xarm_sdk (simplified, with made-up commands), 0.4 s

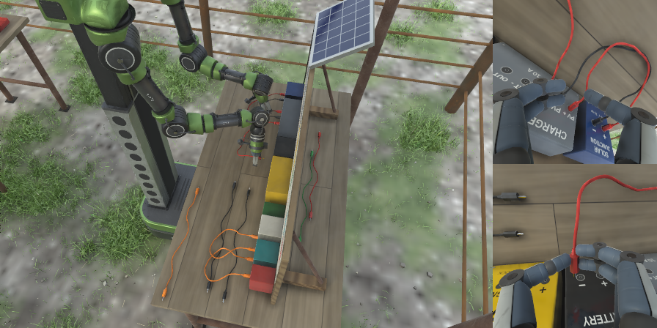R 490 -90 938, -1 10 -99, -8 99 10, 6, tips 0 -13 127, 12 9 130, -12 11 131. L 476 193 950, 21 0 -98, -56 82 -11, 24, tips 0 21 130, 12 -20 131, -12 -20 131. Base. Camera 627 -995 2248, -11 55 -83, 98 21 0
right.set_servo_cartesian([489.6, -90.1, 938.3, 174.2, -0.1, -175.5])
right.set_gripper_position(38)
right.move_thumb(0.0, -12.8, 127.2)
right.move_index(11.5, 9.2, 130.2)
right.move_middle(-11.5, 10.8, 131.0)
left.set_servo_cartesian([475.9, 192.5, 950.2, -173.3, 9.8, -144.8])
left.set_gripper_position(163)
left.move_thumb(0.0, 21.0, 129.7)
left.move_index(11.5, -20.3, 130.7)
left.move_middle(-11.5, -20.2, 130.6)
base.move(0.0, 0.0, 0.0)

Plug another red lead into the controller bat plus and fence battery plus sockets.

right.set_servo_cartesian([495.7, -46.6, 935.4, 174.0, -0.1, -175.5])
right.set_gripper_position(0)
right.move_thumb(0.0, -5.8, 123.6)
right.move_index(11.5, 2.0, 126.5)
right.move_middle(-11.5, 2.8, 127.0)
left.set_servo_cartesian([451.0, 209.3, 957.3, -165.5, 9.5, -126.4])
left.set_gripper_position(162)
left.move_thumb(0.0, 20.9, 129.7)
left.move_index(11.5, -20.5, 130.9)
left.move_middle(-11.5, -20.9, 130.6)
base.move(0.1, 0.0, 0.0)
